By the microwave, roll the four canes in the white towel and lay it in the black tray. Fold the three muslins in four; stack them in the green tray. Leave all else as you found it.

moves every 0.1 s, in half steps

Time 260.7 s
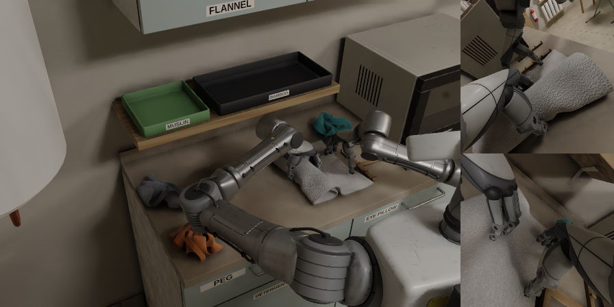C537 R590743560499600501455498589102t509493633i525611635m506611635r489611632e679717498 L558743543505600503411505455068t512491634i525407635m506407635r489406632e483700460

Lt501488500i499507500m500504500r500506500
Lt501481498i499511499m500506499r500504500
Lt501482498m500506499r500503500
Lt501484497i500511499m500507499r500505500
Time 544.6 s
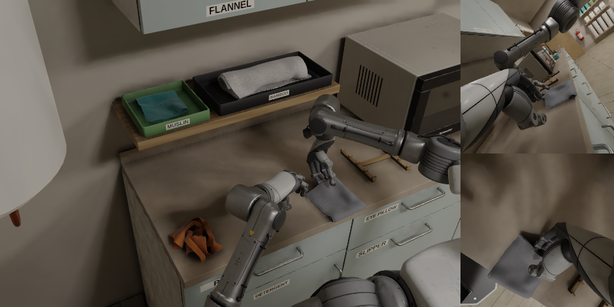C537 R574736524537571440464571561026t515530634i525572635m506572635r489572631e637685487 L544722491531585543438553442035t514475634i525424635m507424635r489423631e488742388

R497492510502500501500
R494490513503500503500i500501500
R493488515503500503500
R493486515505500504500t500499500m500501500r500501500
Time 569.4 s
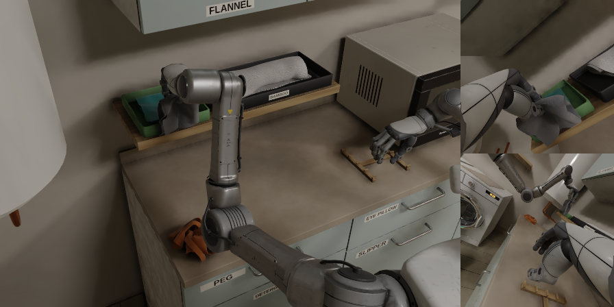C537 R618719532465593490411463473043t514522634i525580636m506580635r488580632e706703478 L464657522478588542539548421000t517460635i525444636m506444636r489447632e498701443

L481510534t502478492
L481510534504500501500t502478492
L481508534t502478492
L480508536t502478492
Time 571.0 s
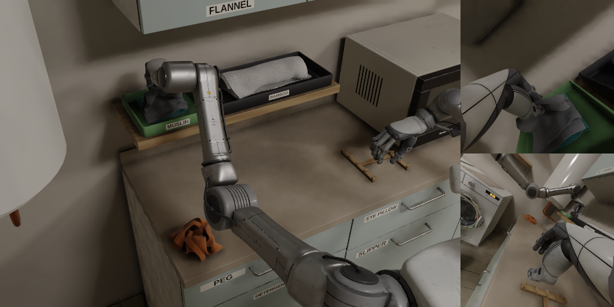C537 R618719532465593490411463473043t514522634i525580636m506580635r488580632e706703478 L449668550479589540541545421000t517460635i525444636m506444636r489447632e500688449

L494516511492500498500t502478492
L495514509490500497500t502478492
L494514511491500495500t502478492
L493514508491500495500t502478492
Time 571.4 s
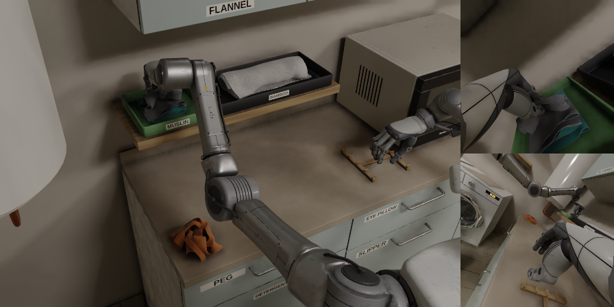C537 R618719532465593490411463473043t514522634i525580636m506580635r488580632e706703478 L448672552482592535542539418000t517460635i525444636m506444636r489447632e501683450

L494514506491500495500t502478492
L496512507493500496500t502478492
L496508505495500496500t502478492
L497506501494500498500t502478492
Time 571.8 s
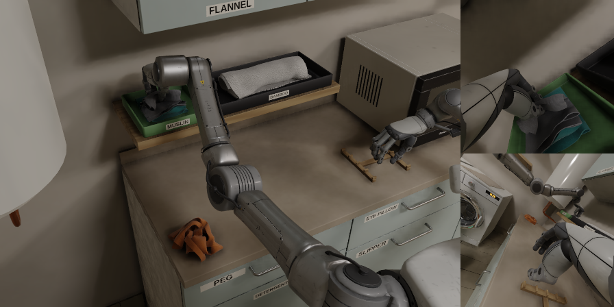C537 R618719532465593490411463473043t514522634i525580636m506580635r488580632e706703478 L447675555486595529543532416000t517460635i525444636m506444636r489447632e502676452

Lt502478492
L501500496t502478492
Lt502478492
Lt502478492
Lt502478492
Lt502478492
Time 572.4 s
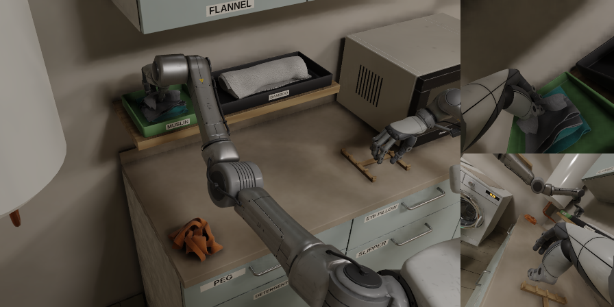C537 R618719532465593490411463473043t514522634i525580636m506580635r488580632e706703478 L446676555486595527543531415000t517460635i525444636m506444636r489447632e503675452

Lt502478492
Lt502478492
Lt502478492
Lt502478492
Lt502478492
Lt502478492
Lt502478492
Lt502478492
Lt502478492
Lt502478492
Lt502478492
Lt502478492
Lt502478492
Lt502478492
Lt502478492
Lt502478492
Lt502478492
Lt502478492
Lt502478492
Lt502478492
Lt502478492
Lt502478492
Lt502478492
Lt502478492
Lt502478492
Lt502478492
Lt502478492
Lt502478492
Lt502478492
Lt502478492
Lt502478492
Lt502478492
Lt502478492
Lt502478492
Lt502478492
Lt502478492
Lt502478492
Lt502478492
Lt502478492
Lt502478492
Lt502478492
Lt502478492
Lt502478492
Lt502478492
Lt502478492
Lt502478492
Lt502478492
Lt502478492
Lt502478492
Lt502478492
Lt502478492
Lt502478492
Lt502478492
Lt502478492
Lt502478492
Lt502478492
Lt502478492
Lt502478492
Lt502478492
Lt502478492
Lt502478492
Lt502478492
Lt502478492
Lt502478492
Lt502478492
Lt502478492
Lt502478492
Lt502478492
Lt502478492
Lt502478492
Lt502478492
Lt502478492
Lt502478492
Lt502478492
Lt502478492
Lt502478492
Lt502478492
Lt502478492
Lt502478492
Lt502478492
Lt502478492
Lt502478492
Lt502478492
Lt502478492
Lt502478492
Lt502478492
Lt502478492
Lt502478492
Lt502478492
Lt502478492
Lt502478492
Lt502478492
Lt502478492
Lt502478492
Lt502478492
Lt502478492
Lt502478492
Lt502478492
Lt502478492
L502494494504500501500t502478492
L505488491506500502500t502478492
L507480485509500505500t503478492
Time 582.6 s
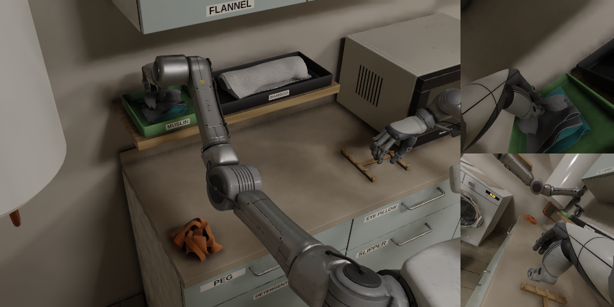C537 R618719532465593490411463473043t514522634i525580636m506580635r488580632e706703478 L447674554485594530543533416000t517460635i525444636m506444636r489447632e502677451

L508472482513500506500t503478492
L511468478515500507500t503478492
L512466476515500507500t503478492
L512468476513500506500t503478492
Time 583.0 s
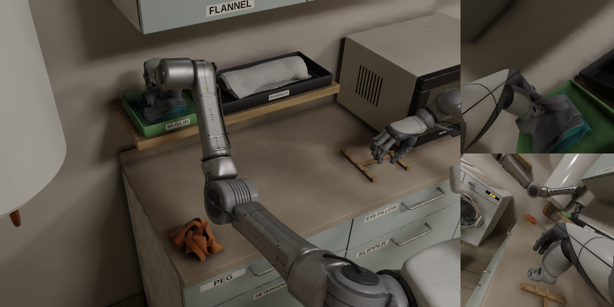C537 R618719532465593490411463473043t514522634i525580636m506580635r488580632e706703478 L449667551479590539541544420000t517460635i525444636m506444636r489447632e500685449

L512470476513500506500t503478492
L512474476511500506500t502478492
L512478475509500505500t502478492
L513480473510500503500t503478492
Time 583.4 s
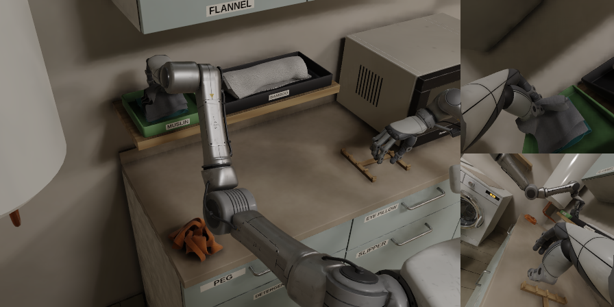C537 R618719532465593490411463473043t514522634i525580636m506580635r488580632e706703478 L451662546476586546539552424000t517460635i525444636m506444636r489447632e500692447

L514482471508500502500t503478492
L514480471507502504500t503478492
L514482471507502504500t502478492
L513482473508500502500t502478492
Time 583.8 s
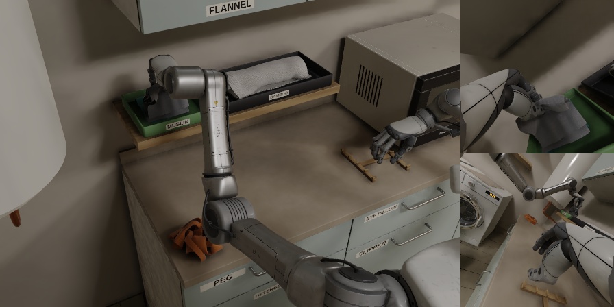C537 R618719532465593490411463473043t514522634i525580636m506580635r488580632e706703478 L454659541474582551537557427000t517460635i525444636m506444636r489447632e499697445

L512484475506500502500t502478492
L512482476504500501500t503478492
L510482476504500501500t503478492
L510482476505500504500t502478492
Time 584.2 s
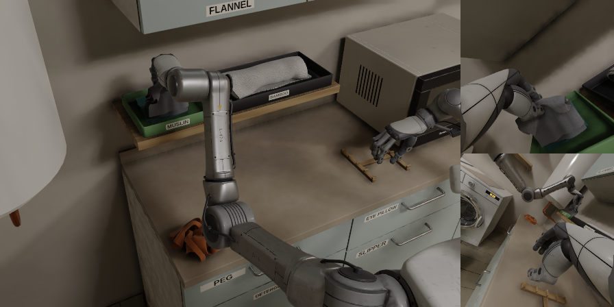C537 R618719532465593490411463473043t514522634i525580636m506580635r488580632e706703478 L456656537473580553536560429000t517460635i525444636m506444636r489447632e499700444

L512484476t502478492
L511484478504500501500t502478492
L511482480504500501500t502478492
L508484482504500501500t502478492
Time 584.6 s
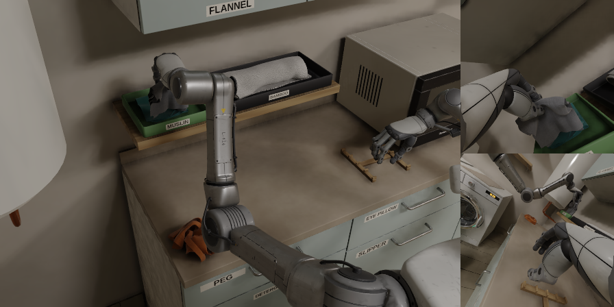C537 R618719532465593490411463473043t514522634i525580636m506580635r488580632e706703478 L458653533471578556535563431000t517460635i525444636m506444636r489447632e498702443

L507486485t502478492
L504490489502500501500t502478492
L502494492t502478492
L502496494t502478492
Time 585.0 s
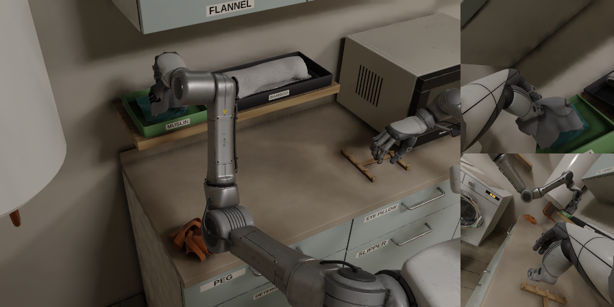C537 R618719532465593490411463473043t514522634i525580636m506580635r488580632e706703478 L459651531471577557535564431000t517460635i525444636m506444636r489447632e498702443

Lt502478492
Lt502478492
Lt502478492
Lt502478492
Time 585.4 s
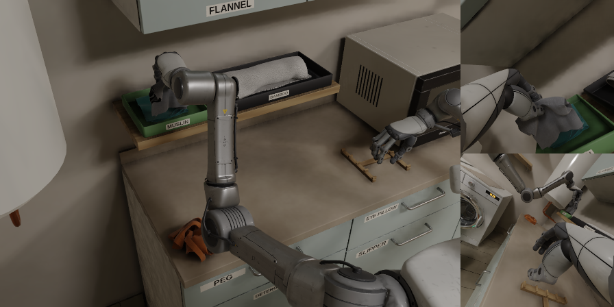C537 R618719532465593490411463473043t514522634i525580636m506580635r488580632e706703478 L459651531471577557535564431000t517460635i525444636m506444636r489447632e498702443

Lt502478492
Lt502478492
Lt502478492
Lt502478492
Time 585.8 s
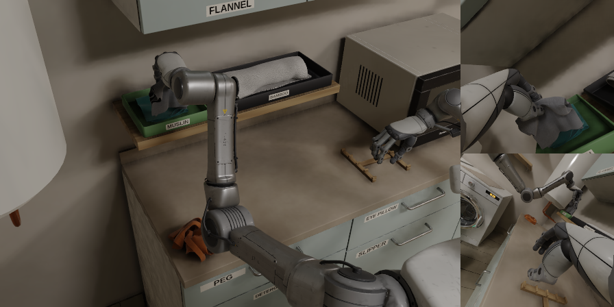C537 R618719532465593490411463473043t514522634i525580636m506580635r488580632e706703478 L459651531471577557535564431000t517460635i525444636m506444636r489447632e498702443

Lt502478492
Lt502478492
Lt502478492
Lt502478492
Lt502478492
Lt502478492
L500500500t502478492
L496500505t502478492
L494502511t502478492
L491502514t502478492
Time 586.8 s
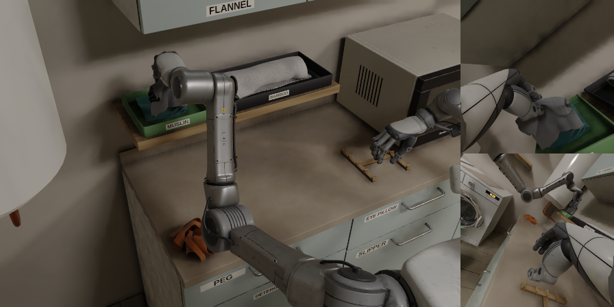C537 R618719532465593490411463473043t514522634i525580636m506580635r488580632e706703478 L458652533471577557535564431000t517460635i525444636m506444636r489447632e498701443

L493504517t502478492
L493504515t502478492
L494508513t502478492
L495510509t502478492
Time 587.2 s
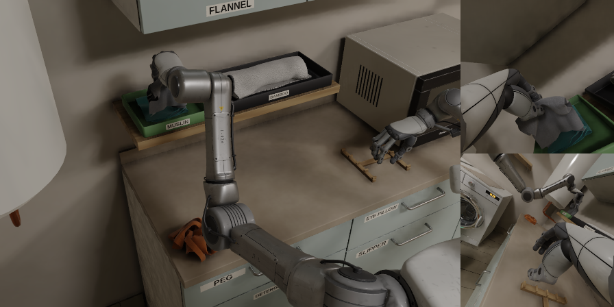C537 R618719532465593490411463473043t514522634i525580636m506580635r488580632e706703478 L456653536471577557535564431000t517460635i525444636m506444636r489447632e498700444

L495514509498500499500t502478492
L495514509t502478492
L495514509496500499500t502478492
L493516510t502478492
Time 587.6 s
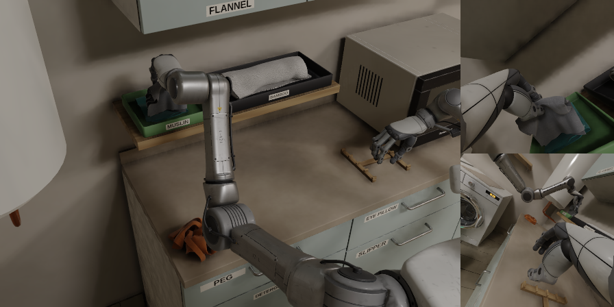C537 R618719532465593490411463473043t514522634i525580636m506580635r488580632e706703478 L455657539472579555535562430000t517460635i525444636m506444636r489447632e499701444

L491514514495500496500t502478492
L491514516493500496500t502478492
L489512520493500496500t502478492
L489512522493500496500t502478492
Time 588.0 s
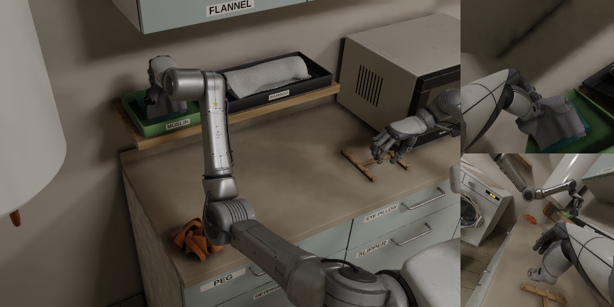C537 R618719532465593490411463473043t514522634i525580636m506580635r488580632e706703478 L453660542474582552537558427000t517460635i525444636m506444636r489447632e499698445

L489512522490500497500t502478492
L489512522490500497500t502478492
L489514522491500495500t502478492
L489516520493500496500t502478492
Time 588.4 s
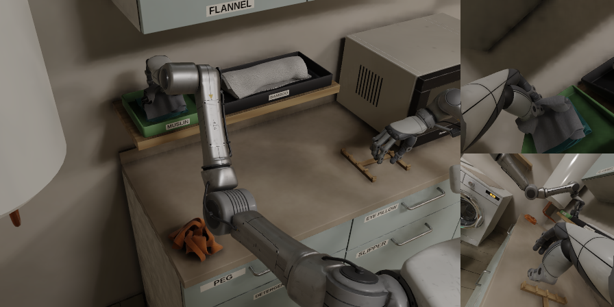C537 R618719532465593490411463473043t514522634i525580636m506580635r488580632e706703478 L450664548477586545539551423000t517460635i525444636m506444636r489447632e499692447

L489516520493500496500t503478492
L490516518493500496500t503478492
L491514516490500497500t502478492
L493516517490500497500t502478492
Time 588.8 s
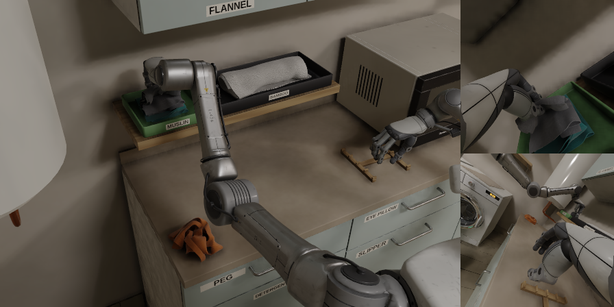C537 R618719532465593490411463473043t514522634i525580636m506580635r488580632e706703478 L448668552480590540540544420000t517460635i525444636m506444636r489447632e500686449

L493514515491498495500t503478492
L494516513491498495500t503478492
L494514513491500495500t503478492
L494514513491500495500t502478492
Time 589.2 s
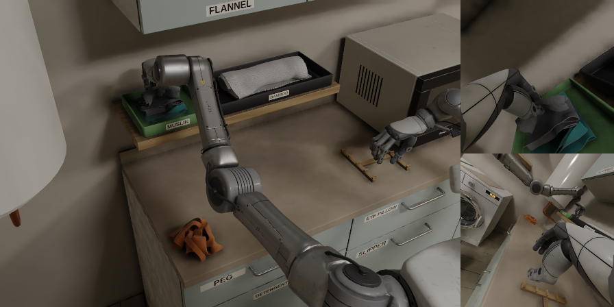C537 R618719532465593490411463473043t514522634i525580636m506580635r488580632e706703478 L446671555483592534542538418000t517460635i525444636m506444636r489447632e502678451

L495514509490500497500t502478492
L496512507490500497500t503478492
L497508503t503478492
L498504499497500497500t503478492
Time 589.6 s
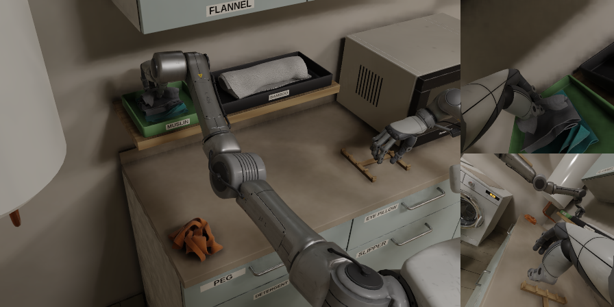C537 R618719532465593490411463473043t514522634i525580636m506580635r488580632e706703478 L445675558485595528543531415000t517460635i525444636m506444636r489447632e504669453

Lt502478492
Lt502478492
Lt503478492
Lt503478492
Lt503478492
Lt502478492
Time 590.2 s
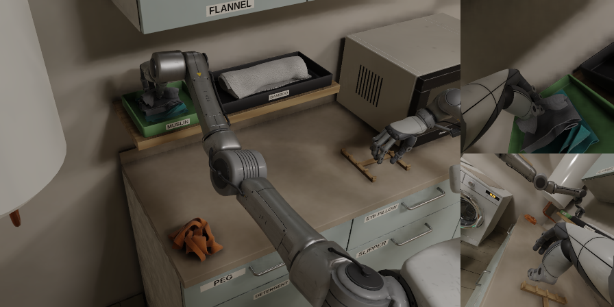C537 R618719532465593490411463473043t514522634i525580636m506580635r488580632e706703478 L445675558486595527543531415000t517460635i525444636m506444636r489447632e504667453

L504498493t502478492
Lt503478492
Lt503478492
Lt503478492
Lt503478492
Lt503478492
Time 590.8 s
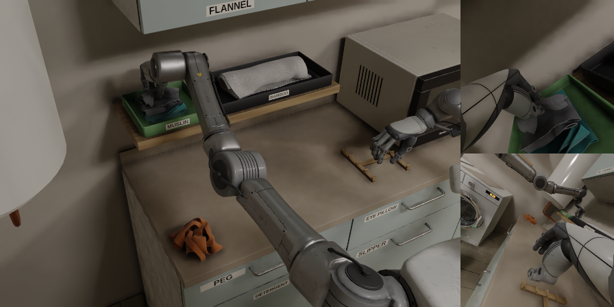C537 R618719532465593490411463473043t514522634i525580636m506580635r488580632e706703478 L445675558486595527543531415000t517460635i525444636m506444636r489447632e504668453

L504496493501500503500t503478492
L506490489505500504500t503478492
L507484485509500505500t503478492
L508474482513500506500t503478492
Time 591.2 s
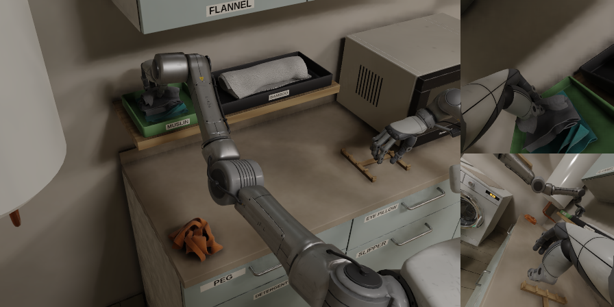C537 R618719532465593490411463473043t514522634i525580636m506580635r488580632e706703478 L446673557484594530543534416000t517460635i525444636m506444636r489447632e503673452

L511468478517500507500t503478492
L512464476520500509500t503478492
L511464478522500511500t502478492
L510466482520500511500t502478492
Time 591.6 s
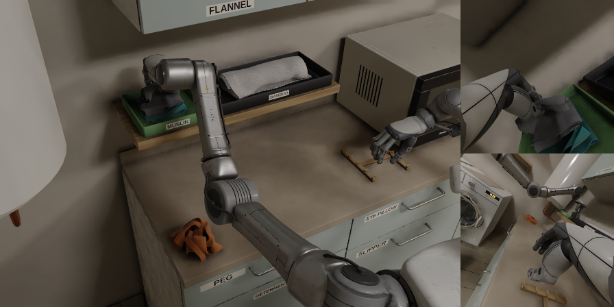C537 R618719532465593490411463473043t514522634i525580636m506580635r488580632e706703478 L448665553477587544539550423000t517460635i525444636m506444636r489447632e501686449

L507470483518500508500t503478492
L507472485517500507500t503478492
L506474487517500507500t503478492
L506472489518500508500t502478492
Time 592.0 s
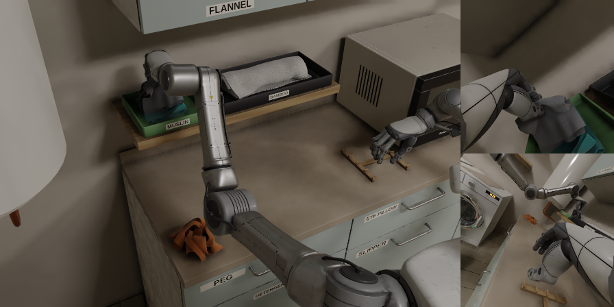C537 R618719532465593490411463473043t514522634i525580636m506580635r488580632e706703478 L449659551472579555536561430000t517460635i525444636m506444636r489447632e500692447

L504476489518502508500t502478492
L503476490516502509500t503478492
L503480490516500509500t503478492
L504482493515500507500t503478492
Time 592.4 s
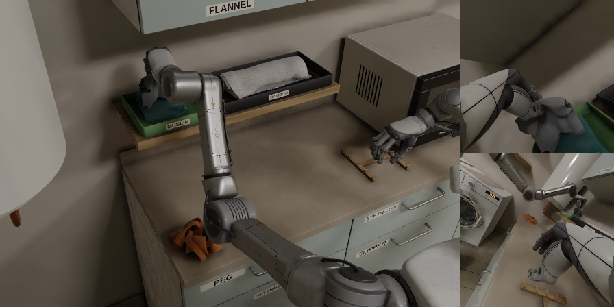C537 R618719532465593490411463473043t514522634i525580636m506580635r488580632e706703478 L449655550467570564531571438000t517460635i525444636m506444636r489447632e499697446

L501488496515500507500t502478492
L500490500515500507500t502478492
L496494507515500507500t502478492
L494494513515500507500t503478492
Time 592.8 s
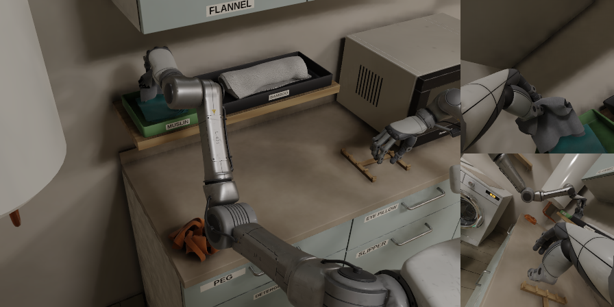C537 R618719532465593490411463473043t514522634i525580636m506580635r488580632e706703478 L448653551464562570528579445000t517460635i525444636m506444636r489447632e500701445

L491496516515500507500t503478492
L491496516513500506500t503478492
L492496512509500505500t503478492
L496494507507500504500t503478492
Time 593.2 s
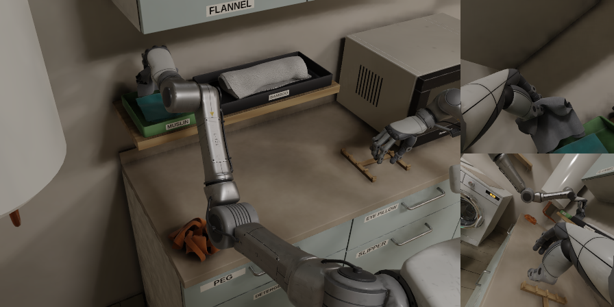C537 R618719532465593490411463473043t514522634i525580636m506580635r488580632e706703478 L447652555462555574525583451000t517460635i525444636m506444636r489447632e501701445

L499496504t503478492
L500498500t503478492
Lt503478492
Lt503478492
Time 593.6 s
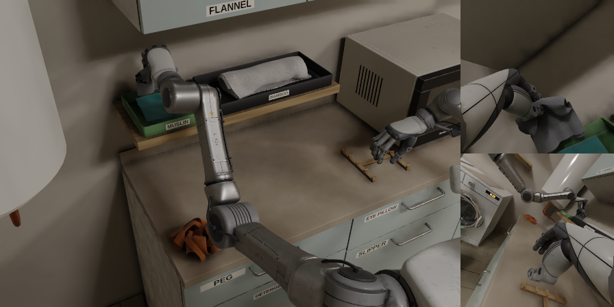C537 R618719532465593490411463473043t514522634i525580636m506580635r488580632e706703478 L446652556462554575524584452000t517460635i525444636m506444636r489447632e501701445

Lt503478492
Lt503478492
Lt503478492
L499496497t503478492
L498496499t503478492
Lt503478492
Lt503478492
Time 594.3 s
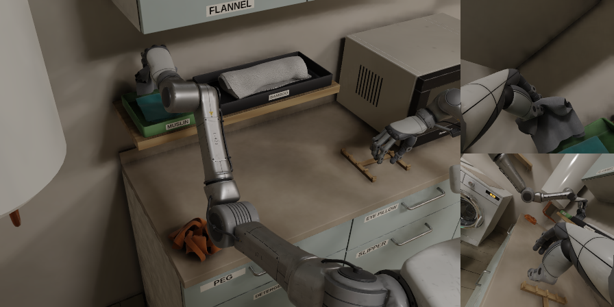C537 R618719532465593490411463473043t514522634i525580636m506580635r488580632e706703478 L446652556462554575524584452000t517460635i525444636m506444636r489447632e501701446

Lt503478492
Lt503478492
L501498496t503478492
Lt503478492
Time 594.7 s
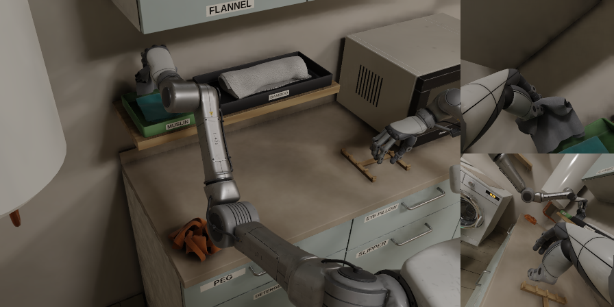C537 R618719532465593490411463473043t514522634i525580636m506580635r488580632e706703478 L446652556462554575524584452000t517460635i525444636m506444636r489447632e501701446

Lt503478492
Lt503478492
Lt503478492
Lt503478492
Lt503478492
Lt503478492
Lt503478492
L501498498t503478492
L497498503t503478492
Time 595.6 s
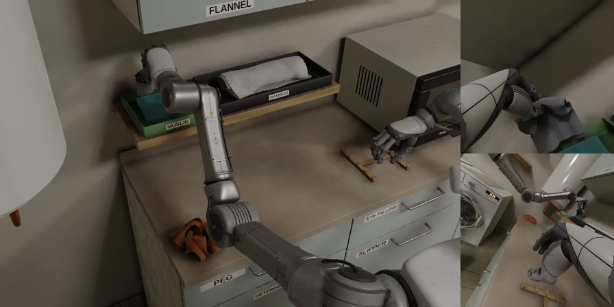C537 R618719532465593490411463473043t514522634i525580636m506580635r488580632e706703478 L446652556462554575524584452000t517460635i525444636m506444636r489447632e501701446

L494498511t503478492
L489498522t503478492
L484498531t503478492
L480498538t503478492
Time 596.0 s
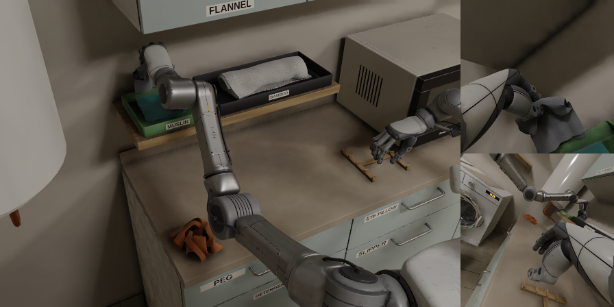C537 R618719532465593490411463473043t514522634i525580636m506580635r488580632e706703478 L443652562462554575524584452000t517460635i525444636m506444636r489447632e502696448

L479498539t503478492
L481498538t503478492
L483498532t503478492
L488500524t503478492
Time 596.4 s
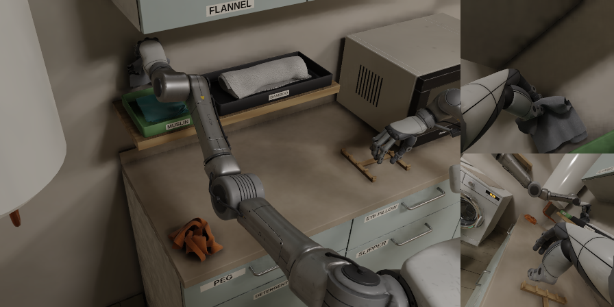C537 R618719532465593490411463473043t514522634i525580636m506580635r488580632e706703478 L439652570462554575524584452000t517460635i525444636m506444636r489447632e504684452

L492502512t503478492
L497506503t503478492
L501512498t503478492
L502518494499500497500t503478492
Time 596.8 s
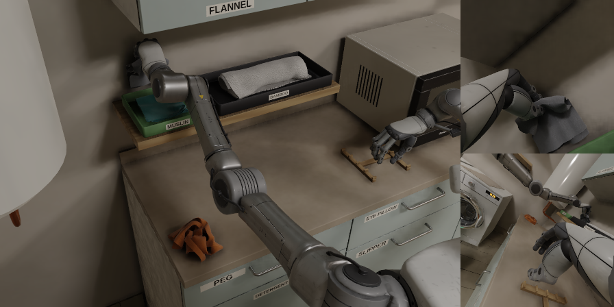C537 R618719532465593490411463473043t514522634i525580636m506580635r488580632e706703478 L438654572462554575524584452000t517460635i525444636m506444636r489447632e505681453

L502522494t503478492
L502524494496500499500t503478492
L502522494496500499500t503478492
L504514489496500499500t503478492
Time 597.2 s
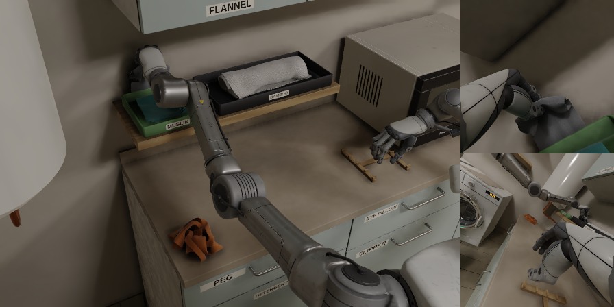C537 R618719532465593490411463473043t514522634i525580636m506580635r488580632e706703478 L438660572463556574525583450000t517460635i525444636m506444636r489447632e505684452

L507512483t503478492
L512510476496500499500t503478492
L514510471t503478492
L515508467497500497500t503478492
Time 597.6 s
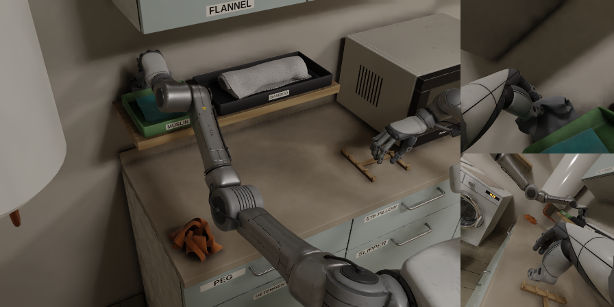C537 R618719532465593490411463473043t514522634i525580636m506580635r488580632e706703478 L440662567463558572526581448000t517460635i525444636m506444636r489447632e504691450

L515510465497500497500t503478492
L517508466496500499500t503478492
L517508468496500499500t503478492
L514508469496500499500t503478492
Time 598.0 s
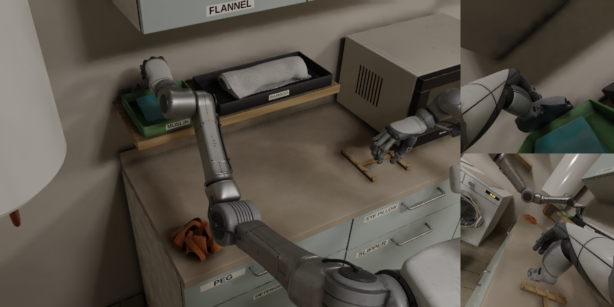C537 R618719532465593490411463473043t514522634i525580636m506580635r488580632e706703478 L444665560464560571527580446000t517460635i525444636m506444636r489447632e503700446

L514512471497500497500t503478492
L513512473497500497500t503478492
L513512473494500498500t503478492
L513512473494500498500t503478492
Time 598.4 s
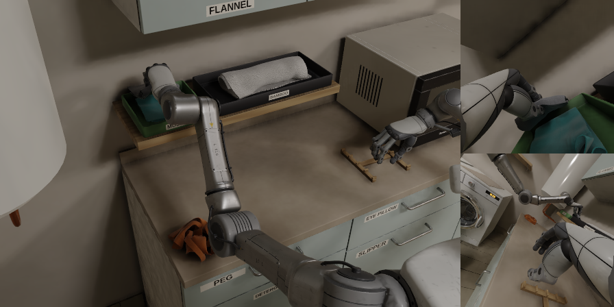C537 R618719532465593490411463473043t514522634i525580636m506580635r488580632e706703478 L446668555464563569528577443000t517460635i525444636m506444636r489447632e502707444

L513510473495500496500t503478492
L512512475t503478492
L512510476496500499500t503478492
L510512476494500498500t503478492
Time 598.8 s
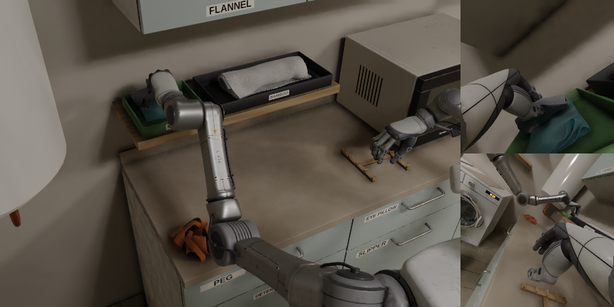C537 R618719532465593490411463473043t514522634i525580636m506580635r488580632e706703478 L449671550465566567530575442000t517460635i525444636m506444636r489447632e502711441

L510510476t503478492
L512510476496500499500t503478492
L511512478494500498500t503478492
L511510480495500496500t503478492
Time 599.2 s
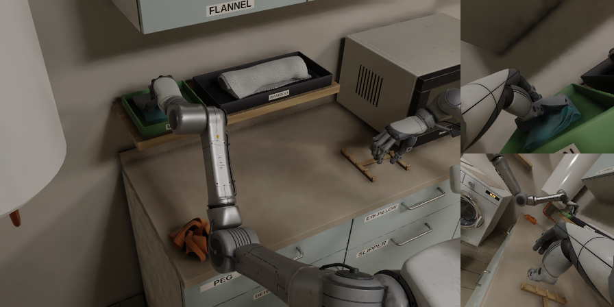C537 R618719532465593490411463473043t514522634i525580636m506580635r488580632e706703478 L451673546466568565531573439000t517460635i525444636m506444636r489447632e502715439

L508508482t503478492
L506506487498500499500t503478492
L505502491498500499500t503478492
Lt503478492
